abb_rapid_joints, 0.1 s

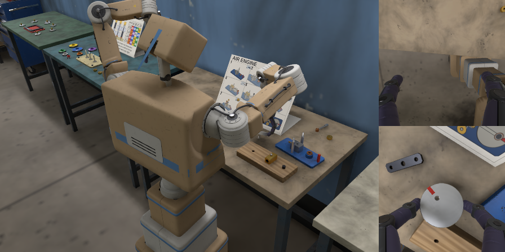R joints 105 12 -116 78 -65 24 -135, 441 -137 916, -6 12 -99, 39 -91 -13, 63, tips 0 -40 146, 0 39 146. L joints 170 36 -142 108 -85 54 -135, 302 363 1185, 0 0 -100, 0 -100 0, 126, tips 0 75 146, 0 -74 147. Torso joints 501. Base. Camera -673 -767 1794, 60 58 -55, 66 -75 -7
T_ROB_R: MoveAbsJ [105.2,11.8,-115.8,78.1,-64.8,23.7,-135.2], vmax, fine, tool0;
T_ROB_R: g_MoveTo 63.0;
T_ROB_R: Set_thumb [0.0,-40.2,146.0];
T_ROB_R: Set_index [0.0,39.4,146.5];
T_ROB_L: MoveAbsJ [169.9,36.0,-142.4,107.8,-84.5,54.5,-135.0], vmax, fine, tool0;
T_ROB_L: g_MoveTo 126.1;
T_ROB_L: Set_thumb [0.0,74.5,146.0];
T_ROB_L: Set_index [0.0,-74.1,146.5];
Set_torso [501.3];
Set_base [0.0,0.0,0.0];

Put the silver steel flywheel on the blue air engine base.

T_ROB_R: MoveAbsJ [105.7,11.1,-112.1,78.0,-70.2,22.1,-118.0], vmax, fine, tool0;
T_ROB_R: g_MoveTo 48.2;
T_ROB_R: Set_thumb [0.0,-16.7,140.7];
T_ROB_R: Set_index [0.0,4.4,137.0];
Set_base [0.2,-0.1,0.0];
